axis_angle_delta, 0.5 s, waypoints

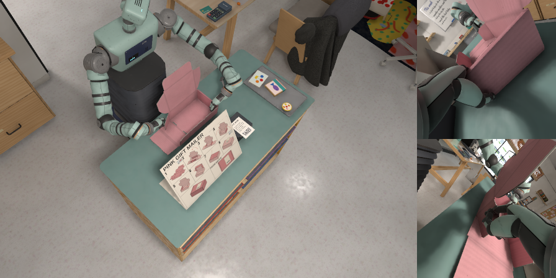R 509 -191 857, 0 24 -97, 5 97 24, 0, tips 27 66 80, 26 90 103, 4 34 54. L 611 117 835, -4 -15 -99, 0 99 -15, 4, tips 14 -36 103, 17 -52 104, 4 -53 103. Base. Camera 1184 -609 2239, -29 36 -89, 71 70 5

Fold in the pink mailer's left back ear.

right position: 0.7 7.5 0.2; rotation: 0.14 -0.98 -0.17 0.6; thumb: 0.1 0.0 0.0; index: -0.2 0.2 -0.1; middle: 0.0 -0.1 0.1
left position: 0.0 0.2 -0.3; rotation: -0.33 0.94 -0.03 0.3; gripper: 0.0; thumb: 0.5 -2.4 -1.3; index: 0.0 1.7 -0.7; middle: 0.0 0.6 -0.3
base: 0.0 0.0 0.0
